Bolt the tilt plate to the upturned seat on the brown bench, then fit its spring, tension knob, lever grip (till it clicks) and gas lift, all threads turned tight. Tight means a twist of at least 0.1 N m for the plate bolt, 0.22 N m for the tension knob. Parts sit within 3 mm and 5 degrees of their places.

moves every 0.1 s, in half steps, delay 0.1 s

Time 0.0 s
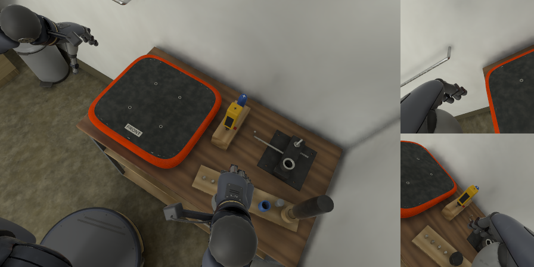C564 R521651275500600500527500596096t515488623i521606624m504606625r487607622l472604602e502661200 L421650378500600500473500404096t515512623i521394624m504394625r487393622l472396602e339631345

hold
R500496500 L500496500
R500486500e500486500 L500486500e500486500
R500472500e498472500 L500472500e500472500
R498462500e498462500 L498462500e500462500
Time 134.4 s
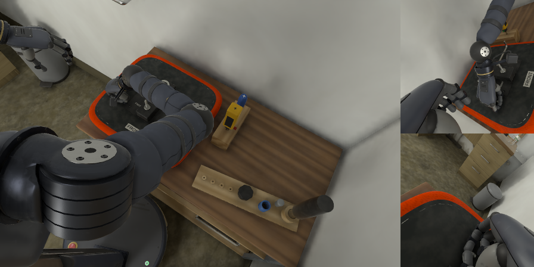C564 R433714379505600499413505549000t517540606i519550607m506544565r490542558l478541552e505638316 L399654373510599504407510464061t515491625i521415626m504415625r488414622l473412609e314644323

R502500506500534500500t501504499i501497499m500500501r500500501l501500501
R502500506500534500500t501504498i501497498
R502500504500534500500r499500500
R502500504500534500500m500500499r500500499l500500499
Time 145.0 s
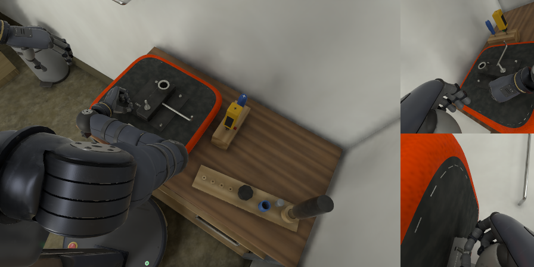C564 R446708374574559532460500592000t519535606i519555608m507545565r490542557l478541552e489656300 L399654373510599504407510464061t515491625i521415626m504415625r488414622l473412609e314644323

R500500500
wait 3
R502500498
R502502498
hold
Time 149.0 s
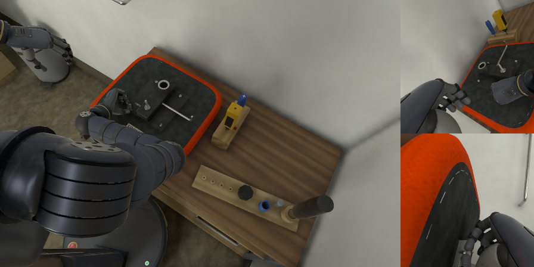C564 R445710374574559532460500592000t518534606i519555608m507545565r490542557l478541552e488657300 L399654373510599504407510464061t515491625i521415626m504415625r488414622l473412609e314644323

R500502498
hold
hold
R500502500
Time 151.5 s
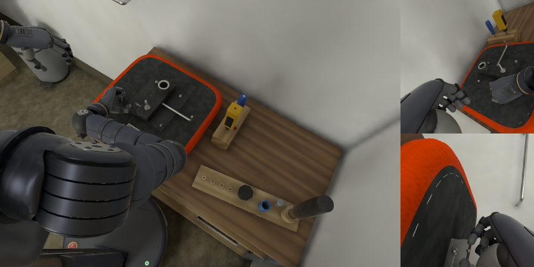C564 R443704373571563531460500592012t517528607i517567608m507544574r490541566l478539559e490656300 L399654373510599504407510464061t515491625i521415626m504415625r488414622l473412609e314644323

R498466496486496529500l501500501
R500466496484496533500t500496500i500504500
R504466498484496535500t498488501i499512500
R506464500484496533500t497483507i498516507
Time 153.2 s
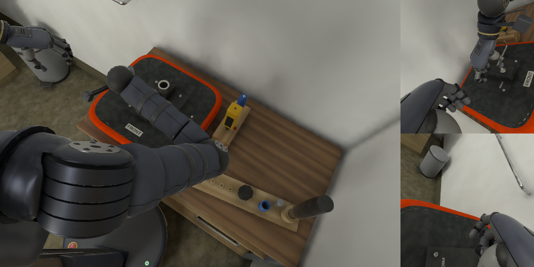C564 R446684371512599506454500589039t515510614i515584616m507544574r490541566l479539560e515645296 L399654373510599504407510464061t515491625i521415626m504415625r488414622l473412609e314644323

R567450484502488498500
R579446482502486498500
R583446481502486498500
R585448481502484498500
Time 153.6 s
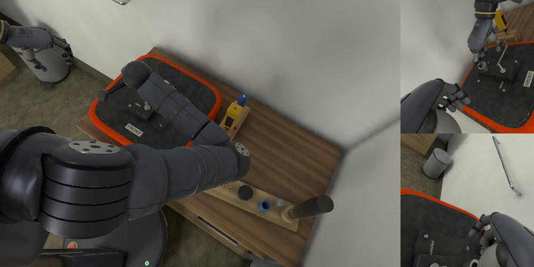C564 R460674368513599509447500585041t515508617i515585618m507544574r490541566l479539560e528636291 L399654373510599504407510464061t515491625i521415626m504415625r488414622l473412609e314644323

R587450479502484496500
R589454479502486496500
R591460479500486498500
R593464479500484498500
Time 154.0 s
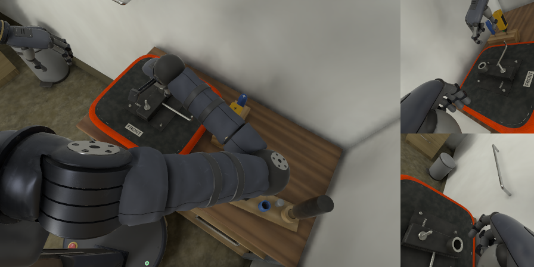C564 R482662363515598513436500577041t515508617i515585618m507544574r490541566l479539560e544616276 L399654373510599504407510464061t515491625i521415626m504415625r488414622l473412609e314644323

R595470479502484498500
R597478479502486498500
R599488477502486498500
R599496477502486498500
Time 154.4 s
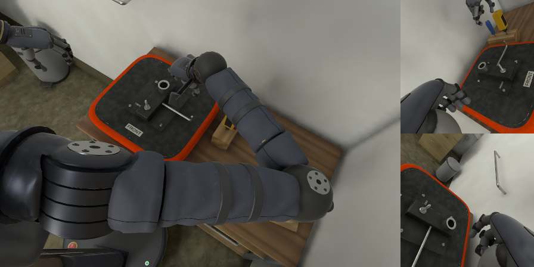C564 R503656358515598516428500569041t515508617i515585618m507544574r490541566l479539560e550599263 L399654373510599504407510464061t515491625i521415626m504415625r488414622l473412609e314644323

R599502479502486498500
R599508479502484498500
R597516477502484498500
R589524479502486498500
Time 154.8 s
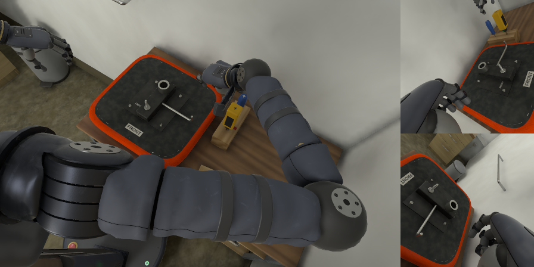C564 R523657353514597519421500562041t515508617i515585618m507544574r490541566l479539560e551591256 L399654373510599504407510464061t515491625i521415626m504415625r488414622l473412609e314644323

R569530484502488498500
R547530487502490498500
R522520493
hold
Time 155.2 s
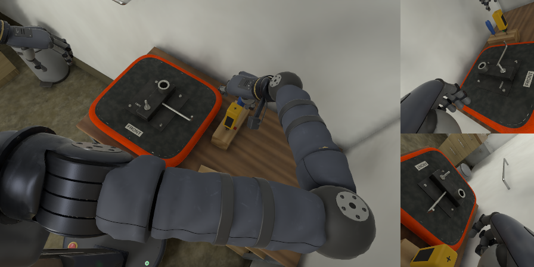C564 R539663350514597522416500554041t515508617i515585618m507544574r490541566l479539560e550589255 L399654373510599504407510464061t515491625i521415626m504415625r488414622l473412609e314644323

R498500500
hold
hold
hold
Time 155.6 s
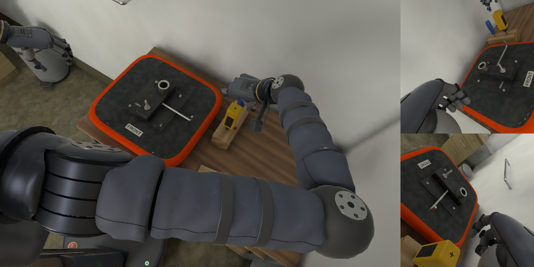C564 R539664349514597522416500554041t515508617i515585618m507544574r490541566l479539560e550589255 L399654373510599504407510464061t515491625i521415626m504415625r488414622l473412609e314644323

Rt500499501i500501501m499500501
Rt500495504i501506505m499501512
Rt500488506i505513507m498513534
Rt498484505i507517504m499544547
Rt501485502i506513501m501558538
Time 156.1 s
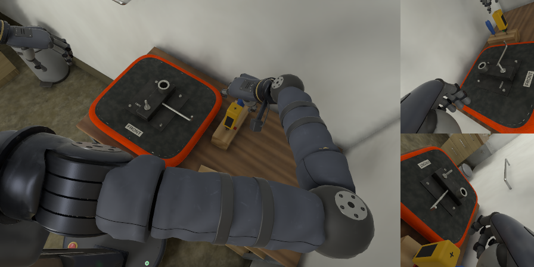C564 R539664350514597522416500554057t515500622i518596624m505548598r490541566l479539560e550589255 L399654373510599504407510464061t515491625i521415626m504415625r488414622l473412609e314644323

Ri504507499m502548517
Rt501496500i502502500m502526502
hold
hold
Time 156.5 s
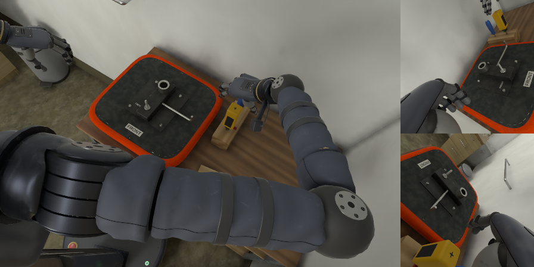C564 R539664350514597522416500554096t516488623i523606624m506604625r490541566l479539560e550589255 L399654373510599504407510464061t515491625i521415626m504415625r488414622l473412609e314644323

hold
R498524500500498500500t500505501i500492501m500495500
R498546500500494500500t499511501i500485501m500488500
R498556500t499515501i500486501m500488500
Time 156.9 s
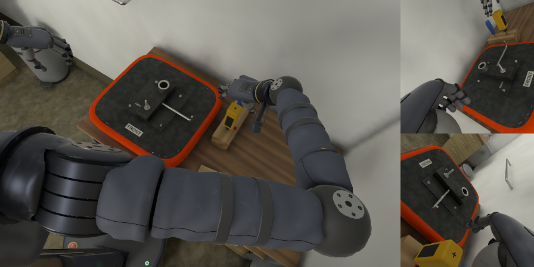C564 R539667349514597522415500553096t516491624i523601625m507603625r490541566l479539560e550591255 L399654373510599504407510464061t515491625i521415626m504415625r488414622l473412609e314644323

R500554500t500513500i500488500m500488500
R500544500t500510500i500495500m500490500
R500530498i500496500m500495500
R498516498i501500500m499500500
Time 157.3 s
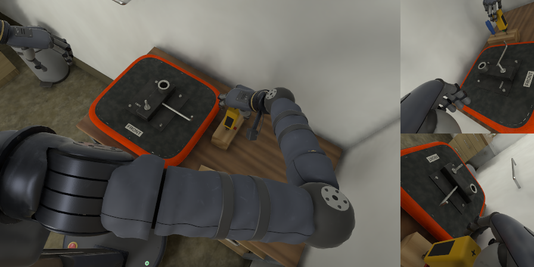C564 R539678350513597522414500552065t515507624i523587625m506587625r490541566l479539560e550598258 L399654373510599504407510464061t515491625i521415626m504415625r488414622l473412609e314644323

R498504500t500508500i500496500m500498500r500500499l500500499
Rt500501500i500499500r500499500l500499500
Rt500507500i500496500m500495500r500500499l500500499
Rt500502500m500497500r500500501l500500501
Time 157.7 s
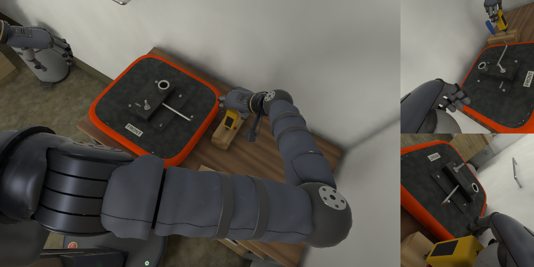C564 R539679350513597522414500552059t515511624i523585626m506586625r490540566l479539559e550598258 L399654373510599504407510464061t515491625i521415626m504415625r488414622l473412609e314644323

Rt500511500i500489500m500490500
Rt500510500i500488500m500488500
Rt500510500i500488500m500488500
Rt500497500i500498500m500495500
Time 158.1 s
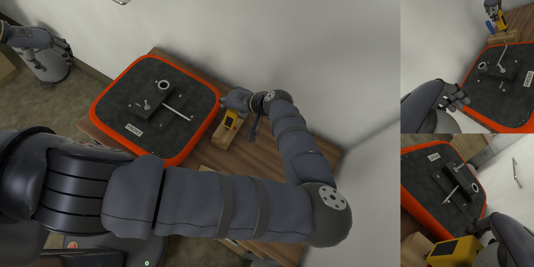C564 R539679350513597522414500552039t515520625i524575626m506575625r490540566l479539560e550598258 L399654373510599504407510464061t515491625i521415626m504415625r488414622l473412609e314644323

Rt500507498i500496499m500498499r500500499l500500499
Rt502523494i499489497m500492497r500500497l500500497
Rt504537487i498483495m499485494l501500497
Rt504539486i498480495m499483494r500500497
Rt504538486i498479495m499482494r500500497l501501497
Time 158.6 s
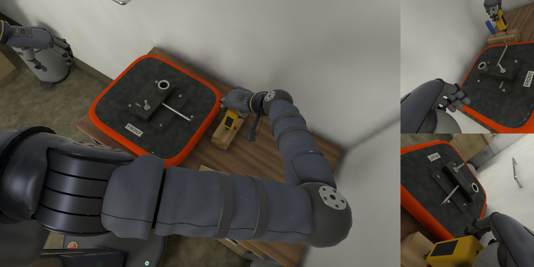C564 R539679350513597522414500552036t515521624i524573625m506573625r490540564l479539558e550598258 L399654373510599504407510464061t515491625i521415626m504415625r488414622l473412609e314644323

Ri498479494
Rr500500497
Rr500500497l500500498
Rt504536487i497480495l500500498
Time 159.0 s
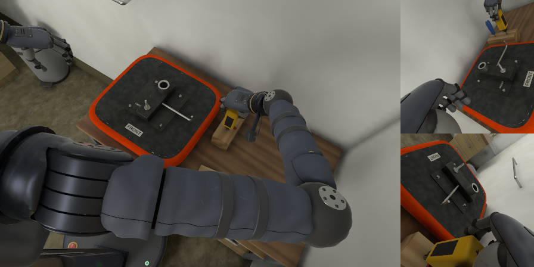C564 R539679350513597522414500552036t515522624i524572625m506573625r490540560l479540554e550598258 L399654373510599504407510464061t515491625i521415626m504415625r488414622l473412609e314644323

R500496500t503535488i498481495m500484495r500501497l500500498
R500476500t503534488i498482495l500501498
R500452500t503533489m500485495
R500430500t503532490i498483496r499501499
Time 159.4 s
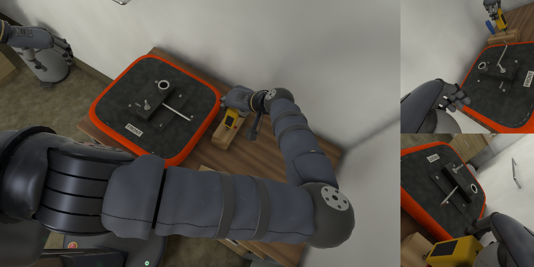C564 R539674350513597522414500552036t515522624i524572625m507573625r490541557l479541552e550595257 L399654373509599504407510464061t515491625i521415626m504415625r488414622l473412609e314644323

R496418500t503531490m499486495l500501499
R484420509500498500500
R469432522500494500500t503530491i498484496r500501499
R448460541500488500500
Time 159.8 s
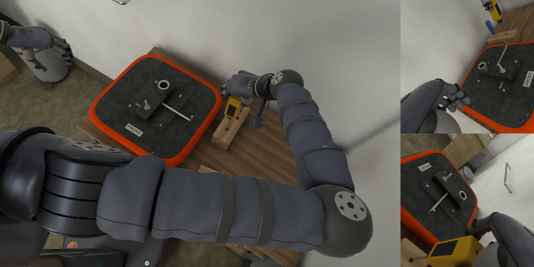C564 R537659351513597522414500551036t515522624i524573626m506573625r490542557l478542551e551590255 L399654373510599504407510464061t515491625i521415626m504415625r488414622l473412609e314644323

R429484556500484500500e497556554
R419496563500482500500
R417496565500482500500
R417498561500482500500
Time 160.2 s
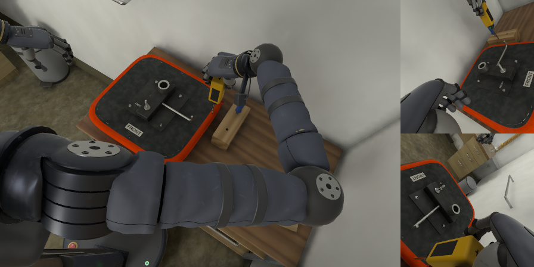C564 R519656365510597524408500538036t515521624i524573626m506573625r490542556l478542551e549604270 L399654373509599504407510464061t515491625i521415626m504415625r488414622l473412609e314644323

R419496561502482500500
R419496561502484500500
R421496558500484500500
R431498550500484500500
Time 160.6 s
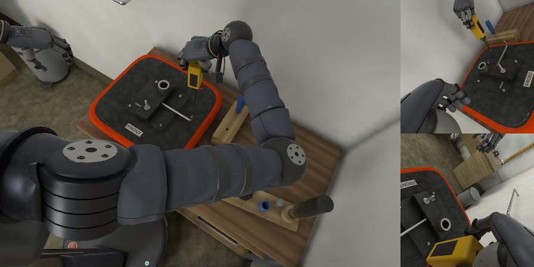C564 R503656377507597525404500527036t515521624i524573626m506573625r490542556l478542551e544612283 L399654373509599504407510464061t515491625i521415626m504415625r488414622l473412609e314644323

R444502541500488500500
R465512524500492500500
R483516511
R496512502
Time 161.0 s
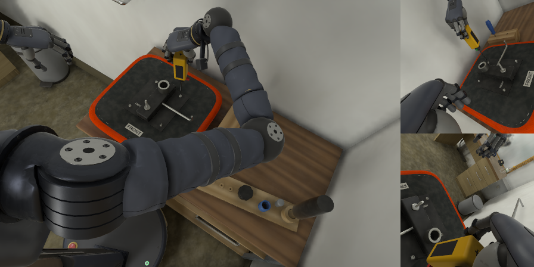C564 R493658385505597525402501519036t515521624i524573626m506573625r490542556l478542551e538617296 L399654373510599504407510464061t515491625i521415626m504415625r488414622l473412609e314644323

R500504498
hold
hold
hold
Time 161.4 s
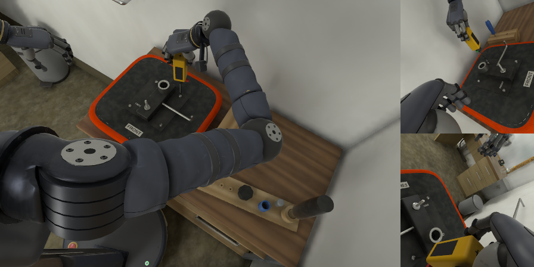C564 R493659385505597525402500519036t515521624i524573626m506573625r490542556l478542551e537618297 L399654373510599504407510464061t515491625i521415626m504415625r488414622l473412609e314644323

hold
R498496498
hold
hold
hold
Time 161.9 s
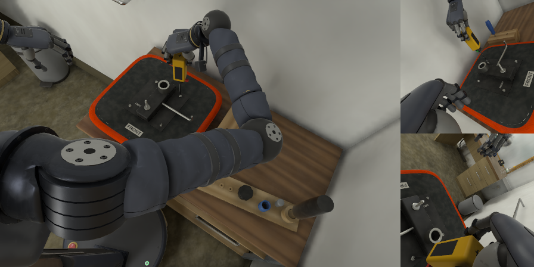C564 R493659385505597525402500519036t515521624i524573626m506573625r490542556l478542551e537618297 L399654373510599504407510464061t515491625i521415626m504415625r488414622l473412609e314644323

R498500502
R498506502
R498508500
R498510500
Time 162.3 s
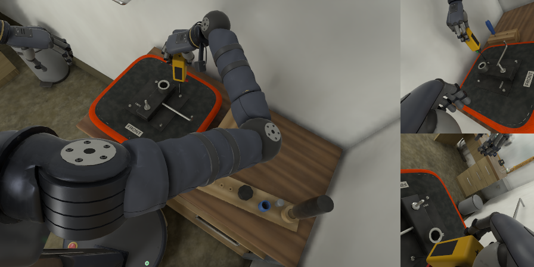C564 R492661386505597525402500519036t515521624i524573626m506573625r490542556l478542551e537618297 L399654373510599504407510464061t515491625i521415626m504415625r488414622l473412609e314644323

R500512500
R500514498
R500518498t503531490i498483496r500501500
R502520498t504533489i498482495m500485495e500500500
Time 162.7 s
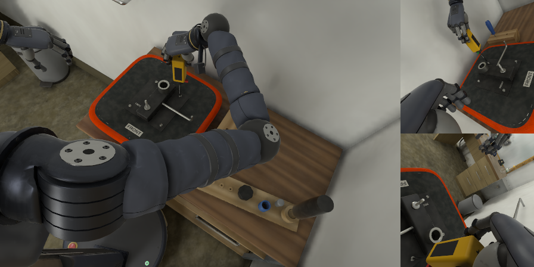C564 R492662386505596526402500520036t514522624i524572625m506573625r490543556l478542551e536619297 L399654372510599504407510464061t515491625i521415626m504415625r488414622l473412609e314644323

R504522498
Rt507534488i498482495m499483494
Rt507535487i498482495
Rt508536487
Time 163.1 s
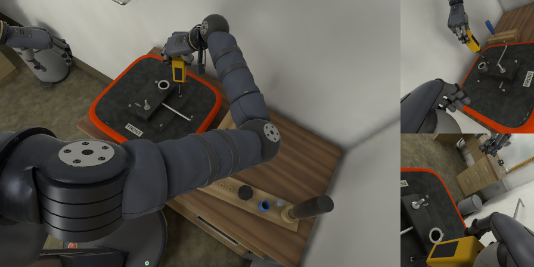C564 R492662386505596526402500519035t512522624i524572625m506573625r490543556l478542551e537618297 L399654372510599504407510464061t515491625i521415626m504415625r488414622l473412609e314644323

Rt508538486i498481495m500482494
hold
R502520498t508538486
Rt508537486
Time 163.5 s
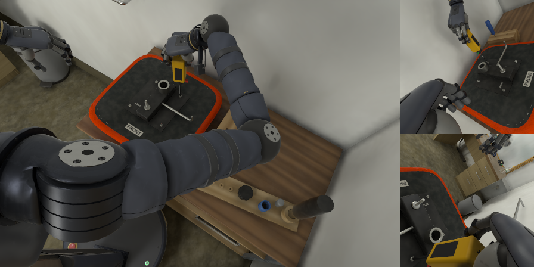C564 R492662386505596526402500519035t513522624i524571625m507573625r490543556l478542551e537618297 L399654372510599504407510464061t515491625i521415626m504415625r488414622l473412609e314644323

Rt509536487m499483494
R504520500
hold
hold
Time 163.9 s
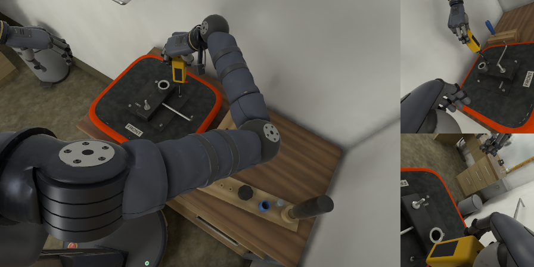C564 R492662386505596526402500519035t514521624i524572625m507573625r490543556l478542551e537619297 L399654372510599504407510464061t515491625i521415626m504415625r488414622l473412609e314644323

R502520498
hold
Rt508535488i497482495m498484495
hold
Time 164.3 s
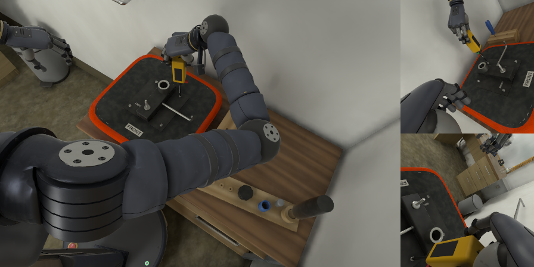C564 R492662386505596526402500519035t514521624i524572625m507572625r490543556l478542551e537619297 L399654372510599504407510464061t515491625i521415626m504415625r488414622l473412609e314644323

R504520498
Rt507536487i498481495
Rt507537486m500483494
hold
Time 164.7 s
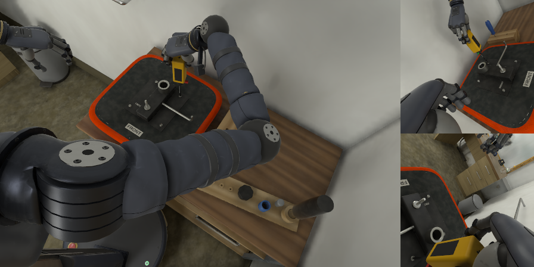C564 R492663386506596526402500519035t515521624i523572625m505572625r490543556l478542551e537619297 L399654372510599504407510464061t515491625i521415626m504415625r488414622l473412609e314644323

hold
hold
R502518498
hold
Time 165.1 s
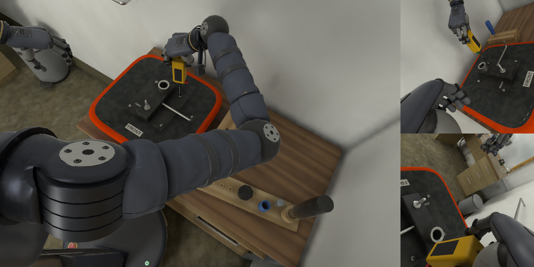C564 R492663386506596526402500519035t515522624i523572625m506572625r490543556l478542551e537619297 L399654372510599504407510464061t515491625i521415626m504415625r488414622l473412609e314644323

R502518498
hold
hold
R502518500t507536487m500483494
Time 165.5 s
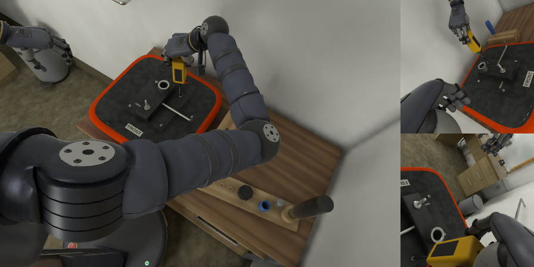C564 R492663386505596526402500519035t514522624i523572625m506573625r490543556l478542551e537619297 L399654372510599504407510464061t515491625i521415626m504415625r488414622l473412609e314644323

hold
R502518500t511535488i498482495
Rt514534489i498485496m499484495
Rt517533489i498488497m498485496
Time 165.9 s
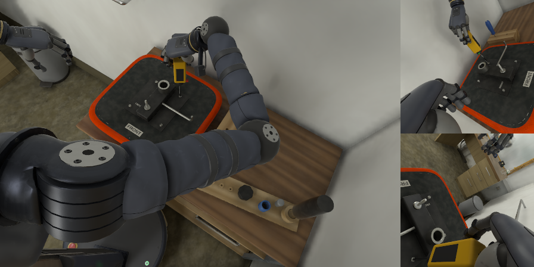C564 R492664385504596526402500518035t505520624i524568624m508572624r490543556l478542551e536619297 L399654372510599504407510464061t515491625i521415626m504415625r488414622l473412609e314644323

Rt520532490i498491498m498486497
R504514500498502498500t521530491i498492498m498488497
R504504500498490498500t522530491
R504494500498478498500m498488497
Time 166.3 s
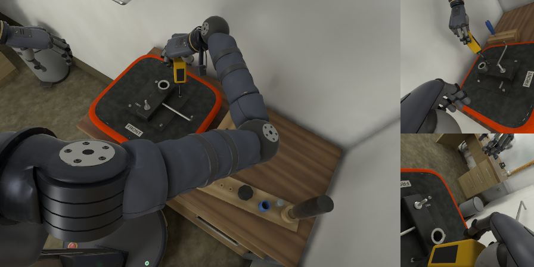C564 R492663385503596526401500513036t508520624i524569624m507573624r490543556l478542551e536619298 L399654372510599504407510464061t515491625i521415626m504415625r488414622l473412609e314644323

R504490500498472498500t521530491
R502488500500468498500t518533489i498488497m498486496
R502488498502468500500t515534488i497485496m498485495
R500488498500468500500t512535488i497483496m499484495
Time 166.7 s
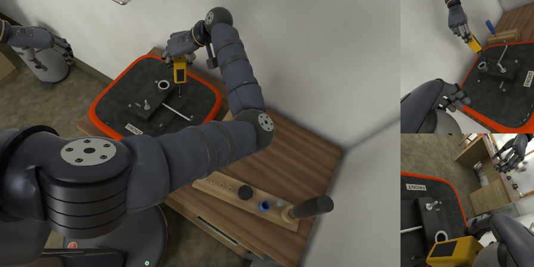C564 R492663386497597526401501487036t518521624i524572625m506572625r490543556l478542551e533618304 L399654373509599504407510464061t515491625i521415626m504415625r488414622l473412609e314644323

R500488498500468500500t509534488m499485495
R498488498500468500500t506534488i498481495
R498488498500474500500t503532489m499487495
R498488498500482502500t499530490i499481495m500489496
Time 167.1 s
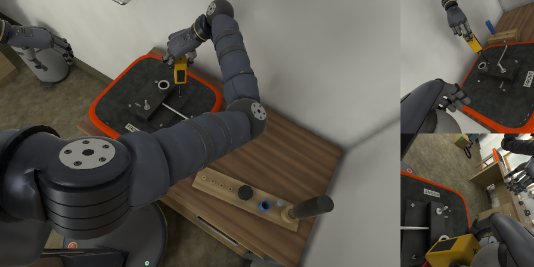C564 R492661386491597525407501464034t526522624i522574626m505570625r490543556l478542551e530617310 L399654373509599504407510464061t515491625i521415626m504415625r488414622l473412609e314644323

R500496496500490500500t496529491
Rt495529491
Rt495528491i499482495m500490496
Rt495528491
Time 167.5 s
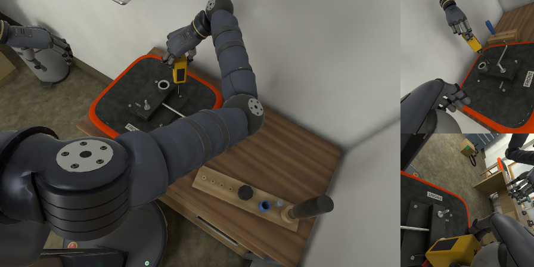C564 R492661386490597524409501459035t522522624i523573626m506571625r490543556l478542551e529617311 L399654373510599504407510464061t515491625i521415626m504415625r488414622l473412609e314644323

hold
Rt497530491m500488496
R500486498t499532489m500487495
R500464498
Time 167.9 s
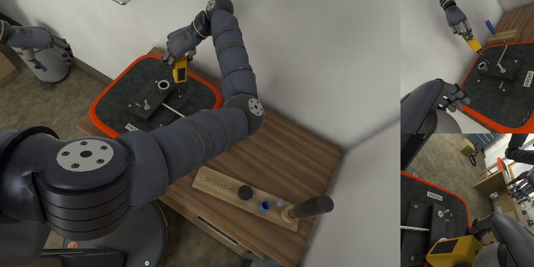C564 R492661386490597524408501460036t518521624i523573625m506572625r490543556l478542551e529617311 L399654373510599504407510464061t515491625i521415626m504415625r488414622l473412609e314644323

R494438502500508500500e512474501
R486416507500520500500
R471418516500530502500t500533489i499482496m500486495
R450438529500534502500
